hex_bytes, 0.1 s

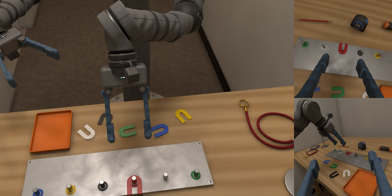R -306 494 556, 76 7 -65, -65 2 -76, 124. L -44 540 372, 7 84 -54, -99 0 -12, 70. Camera 671, 0 75 67, 100 0 0

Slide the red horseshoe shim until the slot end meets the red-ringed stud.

done
